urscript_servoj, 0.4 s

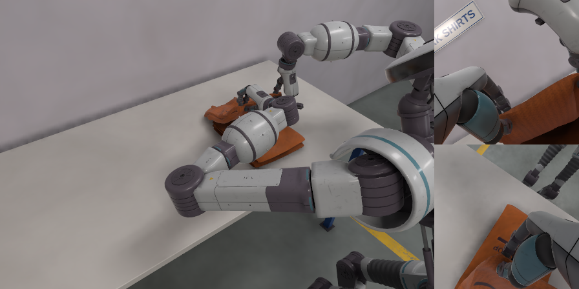R joints 125 41 -94 109 93 -88 -111, 706 -130 988, 61 -2 -79, -79 2 -61, 2, tips 27 48 152, 29 72 154, 6 68 153. L joints 92 40 -75 131 1 -89 79, 710 35 991, 56 -2 -83, -83 0 -56, 3, tips 19 -49 151, 30 -72 154, 6 -73 155. Torso joints 409. Base. Camera -127 846 1792, 59 -47 -66, -59 -80 4
servoj([2.1883, 0.7204, -1.6456, 1.8984, 1.6313, -1.5379, -1.9442]) # right
rq_move(251) # right
set_thumb([0.027, 0.048, 0.152]) # right
set_index([0.029, 0.072, 0.154]) # right
set_middle([0.006, 0.068, 0.153]) # right
servoj([1.6092, 0.6997, -1.3130, 2.2798, 0.0250, -1.5540, 1.3806]) # left
rq_move(249) # left
set_thumb([0.019, -0.049, 0.151]) # left
set_index([0.030, -0.072, 0.154]) # left
set_middle([0.006, -0.073, 0.155]) # left
set_torso([0.409])
set_base([0.000, 0.000, 0.0000])

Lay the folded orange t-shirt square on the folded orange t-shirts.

servoj([2.1603, 0.7530, -1.6640, 1.9927, 1.5865, -1.4982, -1.8898]) # right
rq_move(255) # right
set_thumb([0.025, 0.070, 0.143]) # right
set_index([0.029, 0.056, 0.148]) # right
set_middle([0.007, 0.064, 0.151]) # right
servoj([1.5594, 0.7163, -1.3729, 2.3346, -0.0906, -1.5790, 1.4254]) # left
rq_move(255) # left
set_thumb([0.025, -0.068, 0.144]) # left
set_index([0.029, -0.057, 0.148]) # left
set_middle([0.006, -0.064, 0.150]) # left
set_base([0.000, 0.000, -0.0002])
